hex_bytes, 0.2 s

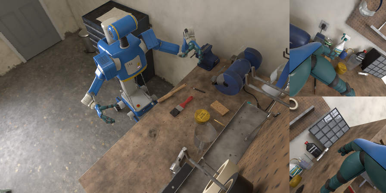R -333 976 602, 98 18 0, -1 5 -100, 96, tips 15 -12 123, 21 106 124, 4 106 125. L 218 829 904, -50 28 -82, -86 -9 50, 96, tips 15 12 123, 21 -106 124, 4 -106 125. Base. Camera 1091, -10 80 59, 99 12 0

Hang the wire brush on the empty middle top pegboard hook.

8008008008008008000008008008008008008008008008007F984C8C87E369087A0008007C580D80082A80E80081C800800800800
